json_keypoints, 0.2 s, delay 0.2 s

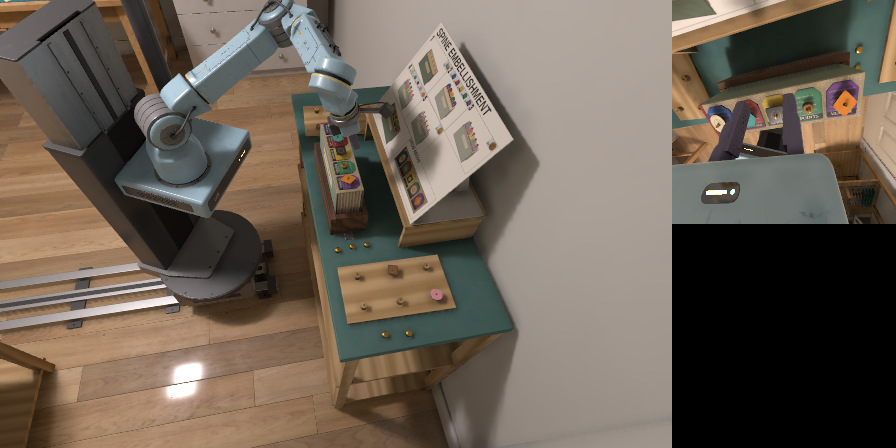R 573 48 1017, 29 14 -95, 44 -90 1, 40. Base. Camera 699 -619 1670, -13 54 -83, 96 29 4
{"arm": {"points": [537.9, 30.8, 1130.5, 559.8, 74.5, 1016.8, 586.5, 20.6, 1017.2]}, "base": [0.0, 0.0, 0.000]}

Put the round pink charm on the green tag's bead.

{"arm": {"points": [598.9, -41.6, 1126.6, 631.3, 5.1, 1016.7, 656.5, -49.3, 1017.4]}, "base": [-0.1, -0.2, 0.001]}
